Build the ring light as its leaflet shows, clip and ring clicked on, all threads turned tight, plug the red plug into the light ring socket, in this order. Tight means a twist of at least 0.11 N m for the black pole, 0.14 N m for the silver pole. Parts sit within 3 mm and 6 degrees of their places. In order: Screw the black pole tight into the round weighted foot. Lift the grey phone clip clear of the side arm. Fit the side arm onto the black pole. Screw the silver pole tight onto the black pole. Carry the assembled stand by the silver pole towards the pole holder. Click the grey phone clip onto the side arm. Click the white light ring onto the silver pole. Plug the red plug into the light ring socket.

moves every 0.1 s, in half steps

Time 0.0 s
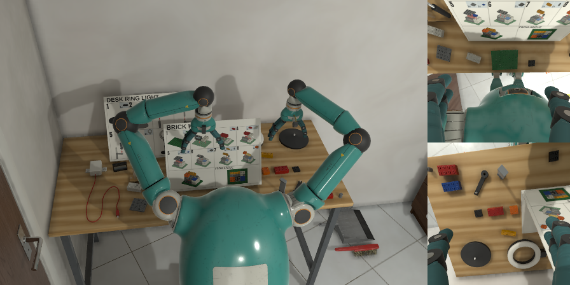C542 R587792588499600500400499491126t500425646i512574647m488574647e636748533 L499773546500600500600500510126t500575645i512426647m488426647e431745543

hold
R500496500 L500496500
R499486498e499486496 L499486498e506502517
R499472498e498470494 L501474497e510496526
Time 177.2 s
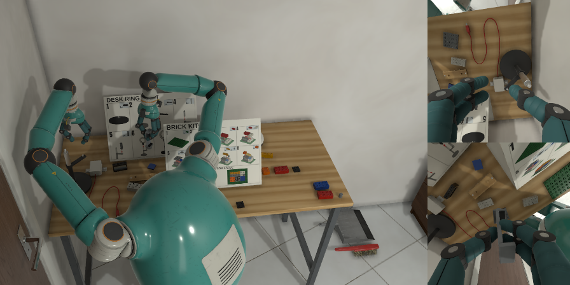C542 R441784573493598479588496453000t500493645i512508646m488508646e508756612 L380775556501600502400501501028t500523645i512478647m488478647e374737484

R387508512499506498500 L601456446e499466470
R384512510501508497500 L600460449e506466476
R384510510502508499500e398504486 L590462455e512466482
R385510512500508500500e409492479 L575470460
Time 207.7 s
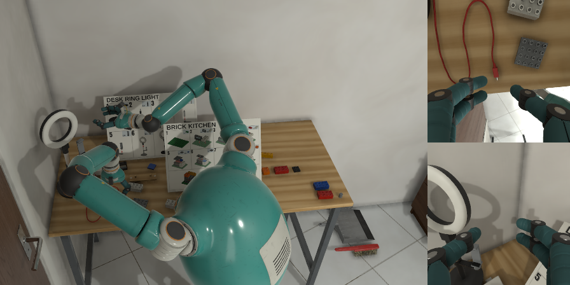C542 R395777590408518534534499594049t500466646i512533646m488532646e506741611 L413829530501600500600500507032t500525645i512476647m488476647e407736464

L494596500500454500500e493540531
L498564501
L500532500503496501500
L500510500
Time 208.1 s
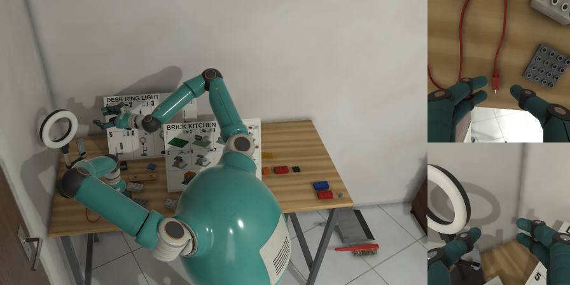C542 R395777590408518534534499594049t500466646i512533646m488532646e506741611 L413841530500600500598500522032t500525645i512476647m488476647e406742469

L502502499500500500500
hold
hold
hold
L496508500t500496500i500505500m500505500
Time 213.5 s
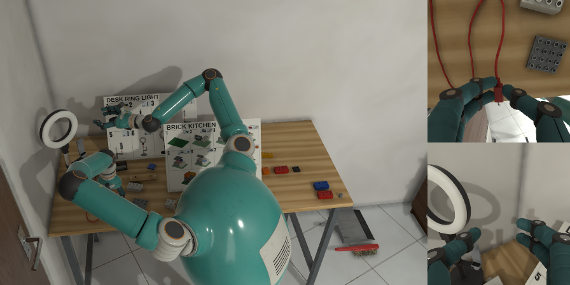C542 R395777590408518534534499594049t500466646i512533646m488532646e506741611 L408833530499600500600501495007t500513645i512489646m488488647e405742464

L470456505511558517500
L472462504511560524500
L472468506508562527500
L472472506508564531500e504480477
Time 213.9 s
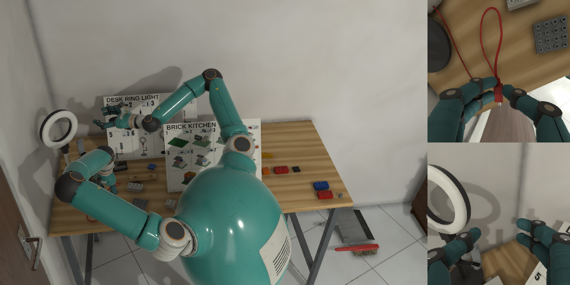C542 R395777590408518534534499594049t500466646i512533646m488532646e506741611 L402825531485598511586519452007t500513645i512489646m488488647e405737458

L474476506507564534500e505478474
L476476505502566538500e507478480
L474478506499564541500e506482483
L473480508496564545500e508480486
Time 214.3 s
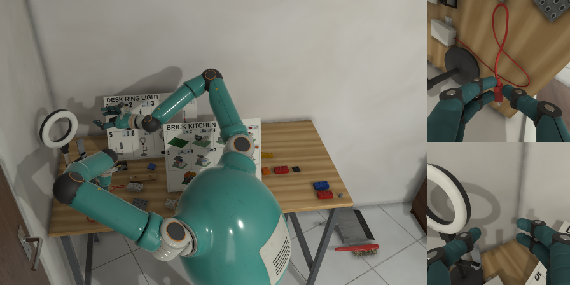C542 R395777590408518534534499594049t500466646i512533646m488532646e506741611 L396819533466591525544539419007t500513645i512489646m488488647e407732453

L472484506493564548500
L472480506490562553500
L472482506487558554500
L471482509484556558500
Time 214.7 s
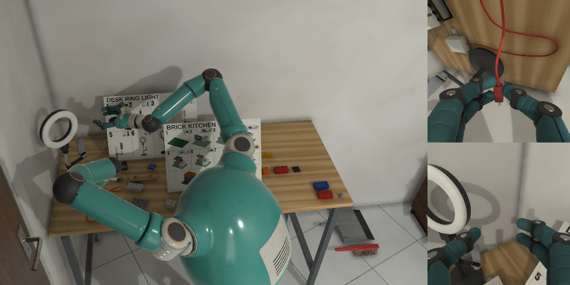C542 R395777590408518534534499594049t500466646i512533646m488532646e506741611 L389815535448576538486537408007t500513645i512489646m488488647e408730452

L471484509481552561500e505492509
L471486509479548564500e506494517
L471486509476546567500e496510512
L471486509475540568500e487526509
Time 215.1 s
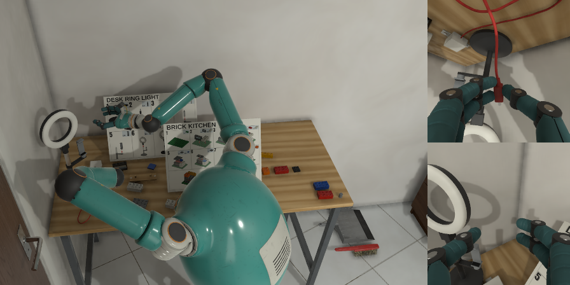C542 R395777590408518534534499594049t500466646i512533646m488532646e506741611 L383811536434558549446508416007t500513645i512489646m488488647e408730454

L471486509473534568500e479540506
L469484510472530571500t500491496i500507497e475548503
L469486508472524571500t500490496m500509496e479546506
L469488510472518571500t500489496i500508497m500510496e481548512
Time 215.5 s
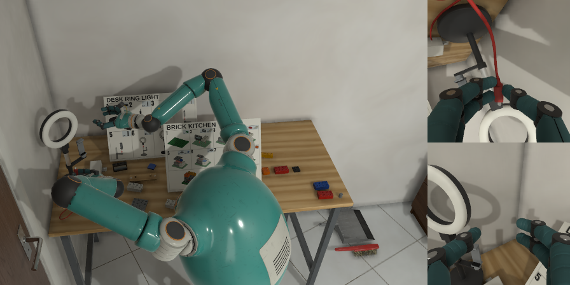C542 R395777590408518534534499594049t500466646i512533646m488532646e506741611 L375807539423528557437452439006t500512645i512489646m488488647e404739455

R500500500 L469488510472514571500t500488495e478556509
R498492490498504501500e490490491 L468486512472510571500i500509497e482556505
R496492478497508499500 L468488510473504568500t500488495m500511496e485556510
R490486463499512498500 L468488512474498566500i500509496e491550521
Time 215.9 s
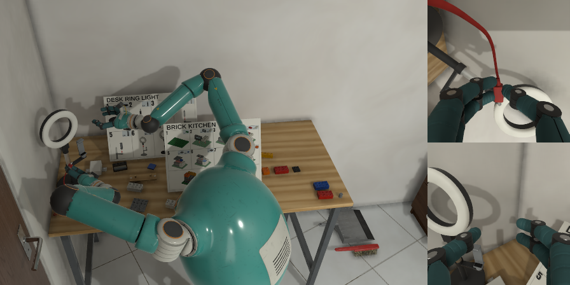C542 R394776588409518536537500593049t500466646i512533646m488532646e504739609 L368803541420499560470414458006t500512645i512489646m488488647e400750457

R489490455499516498500 L468496512473494564500e493550520
R486482447500518500500 L468490517477492562500e495550519
R481482445500520500500 L468488517480490559500e498550522
R474492448497522499500 L470498518483488551500e497556520
